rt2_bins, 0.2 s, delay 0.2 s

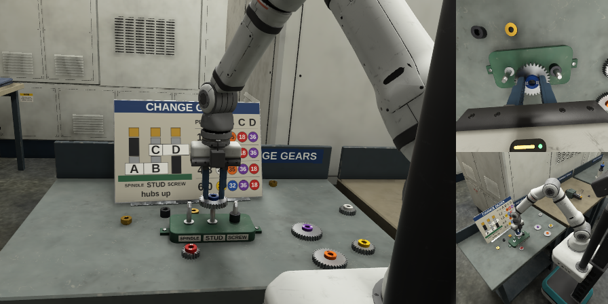R 512 247 961, -1 -1 -100, 1 -100 1, 26. Base. Camera -316 355 1306, 95 -16 -28, -15 -99 6

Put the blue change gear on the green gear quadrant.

0 128 128 113 128 128 128 214 128 128 128
